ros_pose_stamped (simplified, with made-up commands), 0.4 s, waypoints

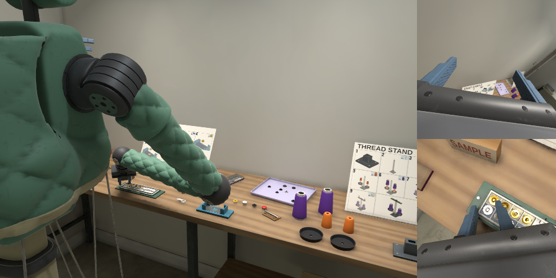R 602 187 37, 43 35 -83, 63 -77 0, 34. L 759 457 678, 71 -69 -12, -63 -71 33, 110. Base. Camera -615 -808 711, 87 39 -29, 41 -91 -1
right_pose: {position: {x: 0.6015, y: 0.1870, z: 0.0367}, orientation: {x: -0.902, y: -0.322, z: -0.271, w: 0.096}}
right_gripper: {position: 0.0340}
left_pose: {position: {x: 0.7586, y: 0.4573, z: 0.6783}, orientation: {x: 0.733, y: -0.161, z: 0.563, w: 0.347}}
left_gripper: {position: 0.1100}
base: {forward: 0.0000, left: 0.0000, turn_left: 0.000}

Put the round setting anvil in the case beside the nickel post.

right_pose: {position: {x: 0.6137, y: 0.1322, z: 0.0732}, orientation: {x: -0.902, y: -0.319, z: -0.273, w: 0.097}}
left_pose: {position: {x: 0.7586, y: 0.4579, z: 0.6782}, orientation: {x: 0.732, y: -0.161, z: 0.564, w: 0.346}}
